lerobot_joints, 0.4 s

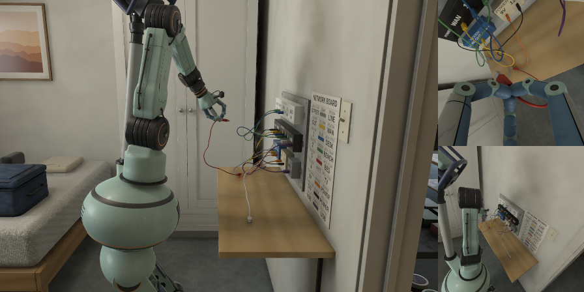R joints -57 0 125 -59 41 -92, 339 304 1114, 60 6 -80, -78 -16 -60, 0, tips 0 -8 131, 8 2 133, -8 3 133. Torso joints 285. Base. Camera -119 -1138 1344, 29 93 -23, 96 -30 1
{"j1.pos": -57.4, "j2.pos": 0.1, "j3.pos": 124.8, "j4.pos": -58.6, "j5.pos": 40.9, "j6.pos": -91.9, "grip.pos": 0, "thumb_x.pos": 0.0, "thumb_y.pos": -7.5, "thumb_z.pos": 130.6, "index_x.pos": 8.1, "index_y.pos": 2.4, "index_z.pos": 133.1, "middle_x.pos": -8.2, "middle_y.pos": 2.6, "middle_z.pos": 132.7, "t1.pos": 285.2, "forward.pos": 0.0, "left.pos": 0.0, "turn_left.pos": 0.0}

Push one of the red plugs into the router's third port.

{"j1.pos": -65.4, "j2.pos": -4.1, "j3.pos": 120.2, "j4.pos": -59.8, "j5.pos": 70.0, "j6.pos": -69.9, "grip.pos": 1, "thumb_x.pos": 0.0, "thumb_y.pos": 2.5, "thumb_z.pos": 123.3, "index_x.pos": -10.7, "index_y.pos": -6.5, "index_z.pos": 116.8, "middle_x.pos": 9.7, "middle_y.pos": -6.2, "middle_z.pos": 116.6, "t1.pos": 285.2, "forward.pos": 0.1, "left.pos": 0.0, "turn_left.pos": 0.0}
